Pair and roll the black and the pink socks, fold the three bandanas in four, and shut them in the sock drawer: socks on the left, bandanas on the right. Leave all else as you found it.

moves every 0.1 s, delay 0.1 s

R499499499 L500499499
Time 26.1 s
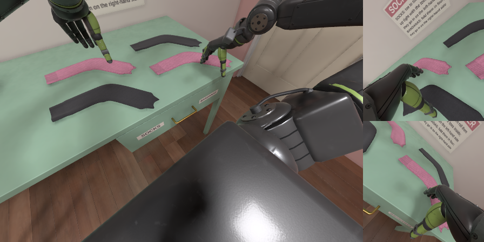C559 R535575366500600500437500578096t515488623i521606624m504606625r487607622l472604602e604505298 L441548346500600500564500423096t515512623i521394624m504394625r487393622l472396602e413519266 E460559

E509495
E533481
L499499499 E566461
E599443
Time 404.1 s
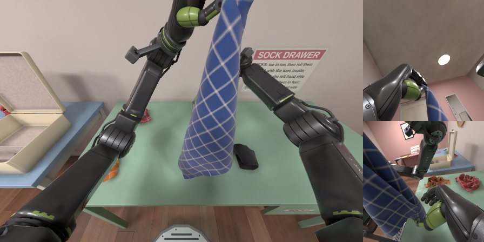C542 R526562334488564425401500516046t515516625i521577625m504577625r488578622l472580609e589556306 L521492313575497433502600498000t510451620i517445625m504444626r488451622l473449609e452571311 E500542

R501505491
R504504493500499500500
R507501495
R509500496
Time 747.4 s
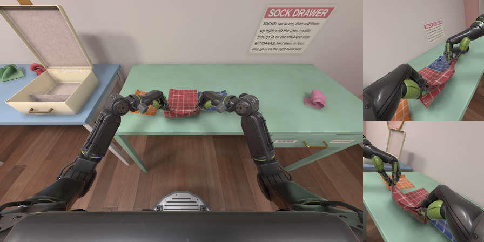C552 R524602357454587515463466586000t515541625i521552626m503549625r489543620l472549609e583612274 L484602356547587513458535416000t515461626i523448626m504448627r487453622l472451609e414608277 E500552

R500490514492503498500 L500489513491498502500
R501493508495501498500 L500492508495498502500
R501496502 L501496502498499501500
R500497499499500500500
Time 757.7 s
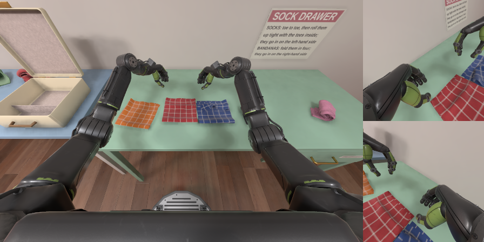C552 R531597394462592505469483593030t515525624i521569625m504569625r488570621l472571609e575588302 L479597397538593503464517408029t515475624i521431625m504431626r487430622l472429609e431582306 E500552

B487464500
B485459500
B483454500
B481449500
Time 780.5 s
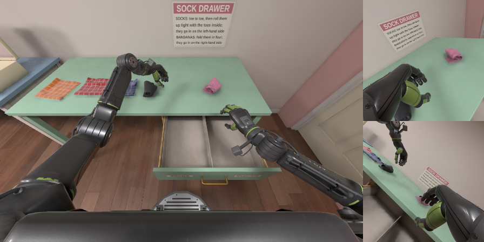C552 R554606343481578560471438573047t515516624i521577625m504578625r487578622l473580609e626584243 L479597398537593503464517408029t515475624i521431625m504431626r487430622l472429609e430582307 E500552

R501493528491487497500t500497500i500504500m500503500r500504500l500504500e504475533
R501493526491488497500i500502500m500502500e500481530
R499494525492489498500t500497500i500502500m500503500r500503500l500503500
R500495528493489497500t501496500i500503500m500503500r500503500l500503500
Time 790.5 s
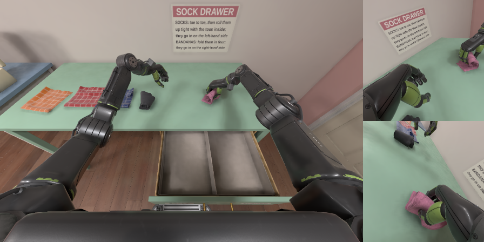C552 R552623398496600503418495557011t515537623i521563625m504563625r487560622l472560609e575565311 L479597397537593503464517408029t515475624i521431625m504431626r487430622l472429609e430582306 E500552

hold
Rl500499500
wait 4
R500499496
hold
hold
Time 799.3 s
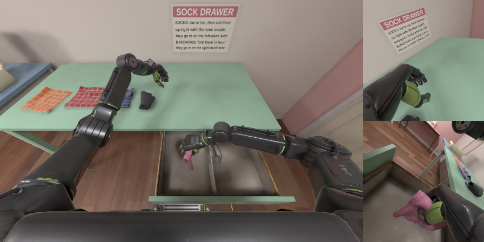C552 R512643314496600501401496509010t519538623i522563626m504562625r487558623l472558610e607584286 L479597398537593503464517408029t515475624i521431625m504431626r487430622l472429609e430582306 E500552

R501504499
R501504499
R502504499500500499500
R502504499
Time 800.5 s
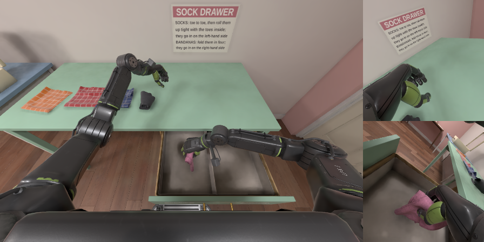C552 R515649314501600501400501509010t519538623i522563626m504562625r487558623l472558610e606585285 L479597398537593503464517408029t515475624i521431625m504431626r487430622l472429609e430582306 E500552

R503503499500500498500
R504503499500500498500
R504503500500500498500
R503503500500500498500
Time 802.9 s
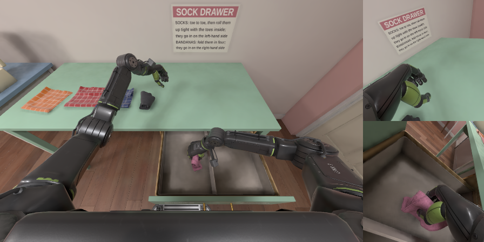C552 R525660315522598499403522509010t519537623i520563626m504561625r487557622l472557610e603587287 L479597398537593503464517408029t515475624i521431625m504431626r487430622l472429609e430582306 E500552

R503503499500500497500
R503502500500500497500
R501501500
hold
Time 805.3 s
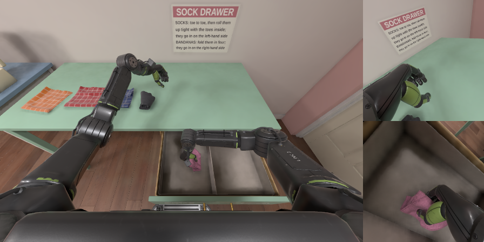C552 R521667314564577494424564507010t519536624i520562625m504560624r487557622l472557610e577590300 L479597398537593503464517408029t515475624i521431625m504431626r487430622l472429609e430582306 E500552

R494501500499500492500
R495501499499500494500
R497501499500500496500
hold
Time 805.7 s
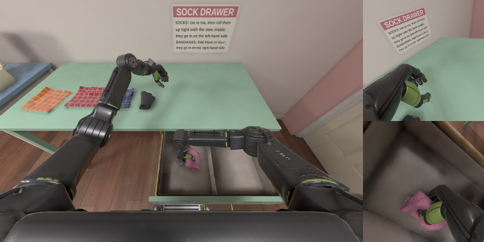C552 R519668315572569493432573506010t519536624i520562625m504560624r487557622l472557610e568591302 L479597398537593503464517408029t515475624i521431625m504431626r487430622l472429609e430582306 E500552

R500499499500500499500
hold
hold
hold
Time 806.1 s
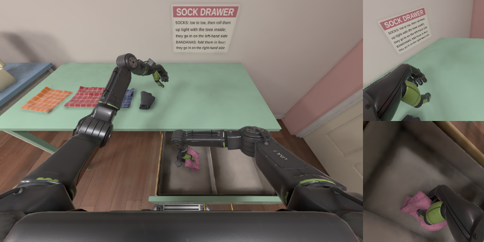C552 R518668314574567493433574506010t519536624i520562625m504560624r487557622l472557610e567591302 L479597398537593503464517408029t515475624i521431625m504431626r487430622l472429609e430582306 E500552

R500499499501500502500
R500499499501500505500t500529487i500482494
R500498499501500509500t500526489i500484495m500494498
R500497500501500513500t500524490i500485495
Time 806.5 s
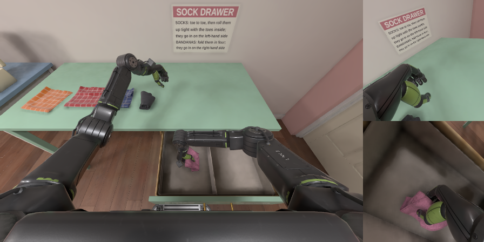C552 R518668314571570493430572507010t519536624i520562625m504560624r487557622l472557610e569591302 L479597398537593503464517408029t515475624i521431625m504431626r487430622l472429609e430582306 E500552

R500497499501500514500t499518493i500488496m500496499r501500500l500501500
R500498499501500514500t497505498i500496498m501500500r500504500l500506500
R499498499501500514500t497496500i500501499m501503500r500507500
R499498500501500514500t496493500i500504499m500505500r500509499l500509500
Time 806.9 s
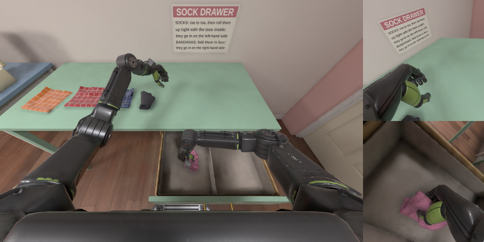C552 R517668315554584495416554508013t518534624i521562626m504562625r487559622l472561610e579591299 L479597398537593503464517408029t515475624i521431625m504431626r487430622l472429609e430582306 E500552

R500498499501500514500t497492500i500504500m500505500r500508499l500507500
R500498499501500514500t497491500i500506500m500507500r500506500l500507500
R499499499501500512500t498493500i500506500m500504500l500505500e516499492
R498499500501500509500t498492500i500505500m500505500r500504500l500506500
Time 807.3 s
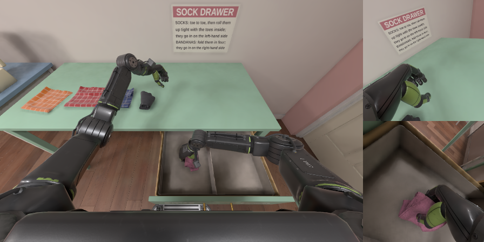C552 R515668315535594497407535508029t515524624i521568625m504569625r487569622l472570610e588592294 L479597398537593503464517408029t515475624i521431625m504431626r487430622l472429609e430582306 E500552

R498499500501500507500t500496500m500502500
R498499499501500506500t501497500i500503500m500504500r500505500l500505500
R498499499501500505500t501500500
R498499499500500505500t501497500i500505500m500505500r500506500l500505500
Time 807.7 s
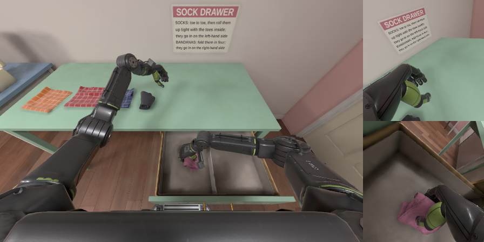C552 R514668315525597498404525509039t514519624i521573625m504573625r487573622l472576610e592592291 L479597398537593503464517408029t515475624i521431625m504431626r487430622l472429609e430582306 E500552

R497499500500500505500
R497499500501500505500t500495500i500505500m500505500r500505500l500505500
R498499499501500505500t500497500m500504500
R499498499500500505500t500495500i500505500m500505500r500505500l500505500
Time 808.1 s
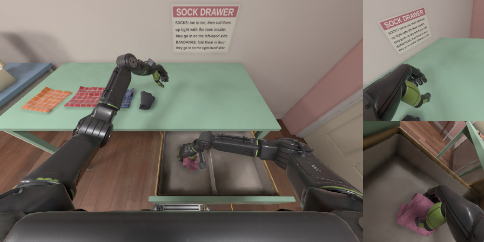C552 R513668315518598499402518508048t515515624i521578625m504578625r487579622l472581610e594593290 L479597398537593503464517408029t515475624i521431625m504431626r487430622l472429609e430582306 E500552

R498497500500500504500
R498496499500500504500t500496500i500504500m500504500r500504500l500503500
R498491499m500502500
R499485499t500498500i500503500m500503500r500502500l500502500
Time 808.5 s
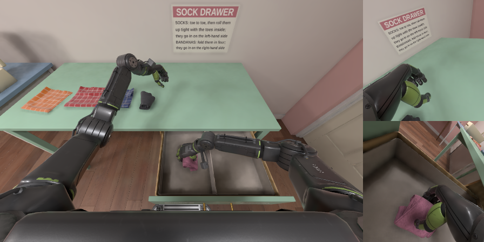C552 R512667315512599499401512509057t515511624i521583625m504583625r487583622l472586610e596593288 L479597398537593503464517408029t515475624i521431625m504431626r487430622l472429609e430582306 E500552

R500482499
R500482499t500498500i500502500m500502500r500502500l500502500
R500481500
R500481500t500497500i500502500m500502500r500503500l500502499
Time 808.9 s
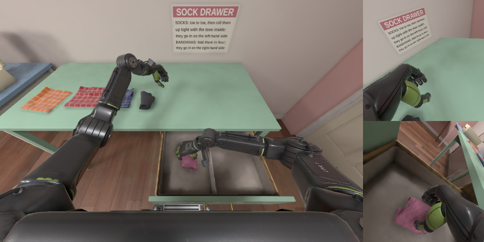C552 R511659315511599499401511509062t515509624i521585625m504585625r487585622l472588610e597590289 L479597398537593503464517408029t515475624i521431625m504431626r487430622l472429609e430582306 E500552

R500482499
R500483499m500502500
R500486499
R500491499
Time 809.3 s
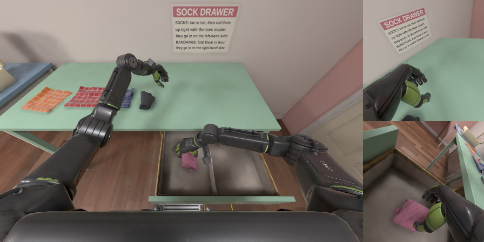C552 R511652315511599499401511509066t515507624i521587625m504587625r487588622l473586610e599588290 L479597398537593503464517408029t515475624i521431625m504431626r487430622l472429609e430582306 E500552

R500495499
hold
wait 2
R499500499
R498503499
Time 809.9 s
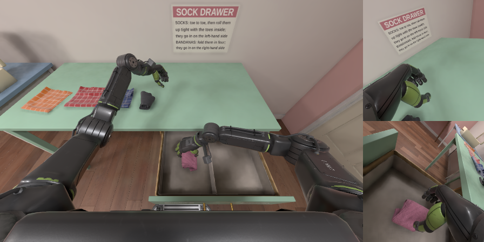C552 R512650315511599499401511509066t515506624i521587625m504588625r487588622l473586610e599587291 L479597398537593503464517408029t515475624i521431625m504431626r487430622l472429609e430582306 E500552

R498505499500500499500t500501500m500499500r500499500l500503499
R498505499500500498500
R498504499
R498504499501500498500l499503499
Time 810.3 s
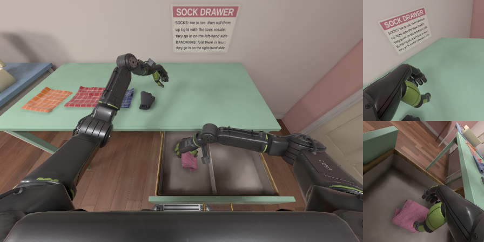C552 R511652315513599499401513509065t515507624i521587625m504587625r487587622l473586610e598588291 L479597398537593503464517408029t515475624i521431625m504431626r487430622l472429609e430582306 E500552

R498504499
R498505499500500499500i500499500l499504499
R498505499500499499500
R498504499500499498500l499504499
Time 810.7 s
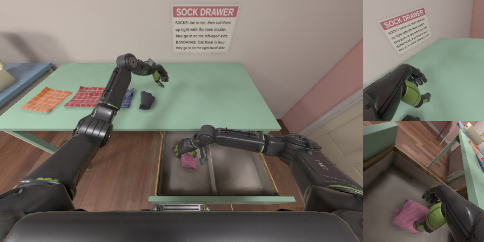C552 R510654315515599499401515509065t515507624i521587625m504587625r487587622l473587610e596589292 L479597398537593503464517408029t515475624i521431625m504431626r487430622l472429609e430582306 E500552

R498504499l499501500
R498504499500500499500
R498505499500500499500i500499500r500499500l500497500
R498505499500500498500t500501500m500499500l500499500
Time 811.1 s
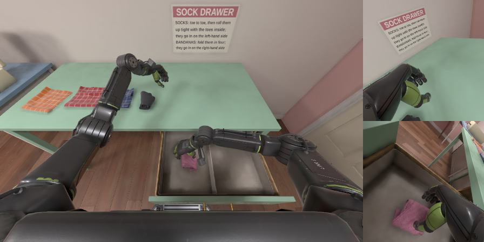C552 R509657315517599499402517508064t515507624i521586625m504587625r487587622l472590609e594590292 L479597398537593503464517408029t515475624i521431625m504431626r487430622l472429609e430582306 E500552

R498504499l500499500
R498504499500500499500
R498504499500500499500
R498504499500500498500
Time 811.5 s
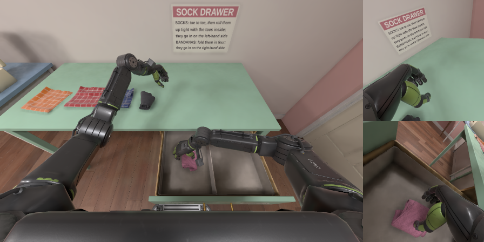C552 R508659315519598499402519508063t515508624i521585625m504586625r487586622l472589609e592591293 L479597398537593503464517408029t515475624i521431625m504431626r487430622l472429609e430582306 E500552

R499505499t500503500i500498500m500499500r500498500l500498500
R499505499t501509500i500495500m500498500
R499505499500500499500t500504500i500497500m500499500
R499504499t500499500i500501500m500499500
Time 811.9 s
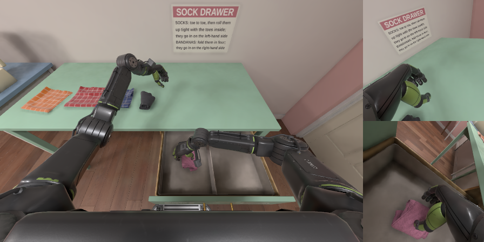C552 R508662315521598499403521508059t515511624i521583625m504585625r487585622l472587609e591592293 L479597398537593503464517408029t515475624i521431625m504431626r487430622l472429609e430582306 E500552

R499504499500500499500t500499500i500499500m500497500r500497500l500498500
R500505499i500499500
R501505499t500501500l500498500
R501505499i500499500l500499500
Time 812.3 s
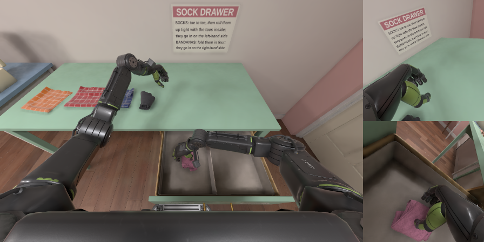C552 R508664315523597498403523508055t515512624i521582625m504582625r487582622l472585609e589593293 L479597398537593503464517408029t515475624i521431625m504431626r487430622l472429609e430582306 E500552

R500505499500500499500t500504500i500498500m500499500r500494500l500494500
R500504499t501512499i500493500m500497500
R500504500t500505500i500497500m500498500l500495500
R501505499t500501500i500497500m500496500r500499500l500499500e498499502
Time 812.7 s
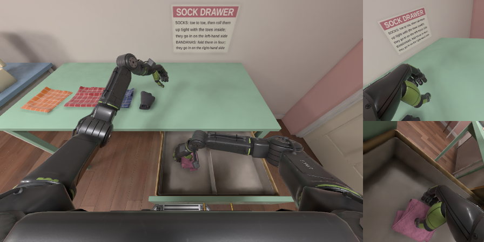C552 R508667315524597498403524507049t515516624i521579625m504581625r487578622l473580609e588594293 L479597398537593503464517408029t515475624i521431625m504431626r487430622l472429609e430582306 E500552

R501504499500500498500t500503500i500498500m500498500r500496500l500496500
R502503499500500496500t500510498i500494499m500497499
R501502499500500495500t501521496i499489499m500495499
R501501499500500494500t502529491i499484497m500491498r500497500l500497500
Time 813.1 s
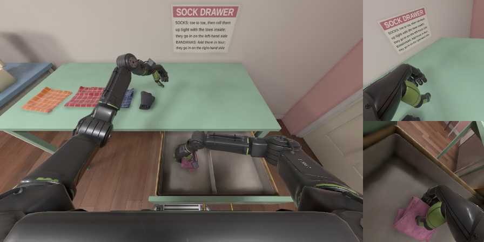C552 R508669315526596498404526507040t515521624i521575625m504578625r487574622l473576609e587593294 L479597398537593503464517408029t515475624i521431625m504431626r487430622l472429609e430582306 E500552

R501500499500500494500t503527491i499485497m500491499r500497500l500497500
R501500500500500494500t502520493i500488497m500492499r500495500l500495500
R501501500500499494500t502513496r500494500l500494500
R501501499500500494500m500495499r500494500l500495500
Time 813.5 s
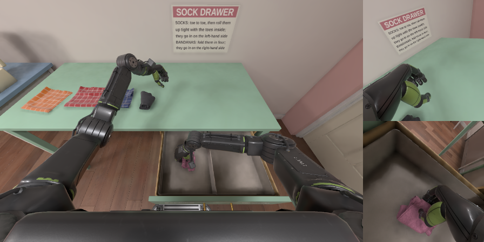C552 R509669315535594498407535507014t516539620i520566624m504569624r487570622l473572609e584593296 L479597398537593503464517408029t515475624i521431625m504431626r487430622l472429609e430582306 E500552

R502501499500500493500t501511497r500495500l500496500
R502501499499500493500t501514495i500488497m500495499l500497500
R502501499499500494500t502518493i500486497m500494499r500497500
R503501499500500494500t502521491i499485496m500494499r501497500l500498500
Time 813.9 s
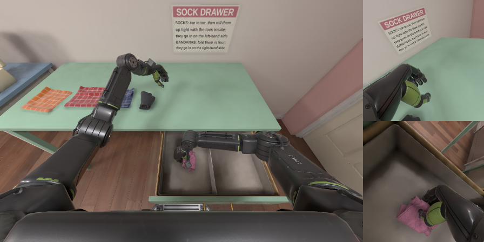C552 R509669315543590498410543507014t516538621i521565624m504566624r487565622l473567609e579593298 L479597398537593503464517408029t515475624i521431625m504431626r487430622l472429609e430582306 E500552

R503502499500500493500t502523490i499484495m501493498r501497499l500498500
R502502499499500494500t502524489i499483494r500496499l500498500
R502501499499500495500m500493498l500498500
Rt503525489i499482494m500493498l500498500
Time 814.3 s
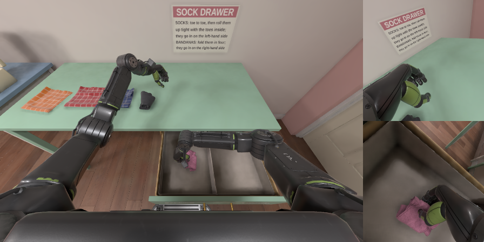C552 R510669315551586497414551507011t516538622i521564625m504564624r488563622l473564609e575592299 L479597398537593503464517408029t515475624i521431625m504431626r487430622l472429609e430582306 E500552

R502501498500500498500r500497500
Rt502524489i499483495
Rt502523490r501496500l500499500
R502501499t502521491i500484495m500494498l500498500
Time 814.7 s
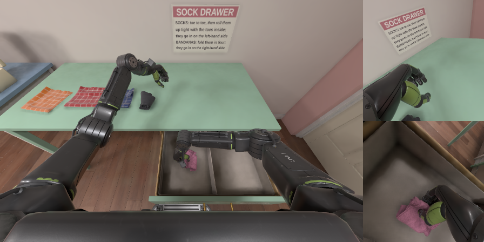C552 R510669315554584496416555506011t516538622i520564625m504563624r487562622l473562609e574592300 L479597398537593503464517408029t515475624i521431625m504431626r487430622l472429609e430582306 E500552

Rt502519493i500485496m500494499
Rt501517494i500487496m500495499
Rt501515495i499488497r500497499
R503499499t500513496i499490497m500496499r500497499l500499500
R505498499t500511497i500491498m500497500
R506497499t500509498i500492498
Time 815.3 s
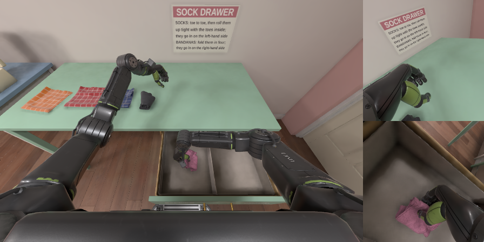C552 R511669315555584496417555506012t516535624i521562626m504562625r487559622l473560609e574592300 L479597398537593503464517408029t515475624i521431625m504431626r487430622l472429609e430582306 E500552

R505496499t500508498i500493498m501498499r500497499l500499500
R505495499t500507498i500494498
R505495499t499505499i500495499l500499500
R505496499t499504499i500496499m500499500r500498500
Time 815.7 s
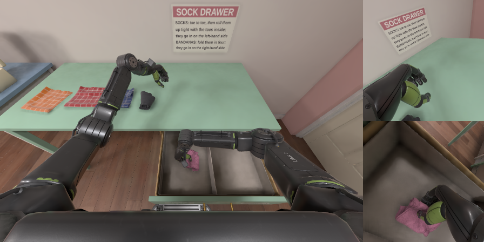C552 R512668315555584496417555506013t516534624i521562626m504562625r487558622l473559609e576591300 L479597398537593503464517408029t515475624i521431625m504431626r487430622l472429609e430582306 E500552

R505497499t499503499
R505497499i500497499
R506498499500500499500
R506498499t499504499
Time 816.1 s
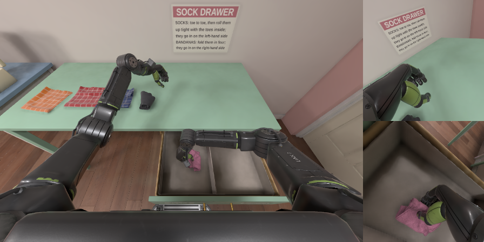C552 R515666314555584496417555506015t516532625i521562626m504562625r487557622l473558609e578591299 L479597398537593503464517408029t515475624i521431625m504431626r487430622l472429609e430582306 E500552

R506499499
R506499500500500499500t499503500
R505499499
R506499499500500499500
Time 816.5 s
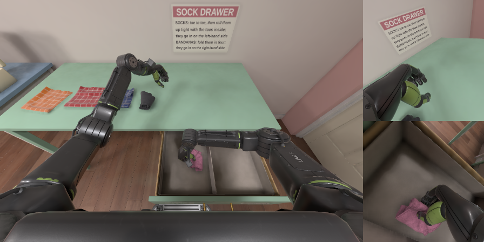C552 R517666314556583496417556506016t516531625i521562626m504562625r487557622l473558609e580590299 L479597398537593503464517408029t515475624i521431625m504431626r487430622l472429609e430582306 E500552

R506499499500500499500l500499500
R506499500500500499500r500498499
R506499499500500499500
R506499499500500499500
